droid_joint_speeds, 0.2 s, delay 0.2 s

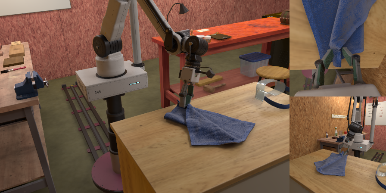R joints -20 32 137 -23 87 -7, 657 128 1049, 18 -35 -92, 43 -81 39, 27. Torso joints 428. Camera 1472 -396 1559, -83 35 -43, 42 91 -7

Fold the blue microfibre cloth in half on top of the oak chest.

[-0.20, -0.01, -0.01, 0.00, 0.08, 0.18, 0.76, 0.000]
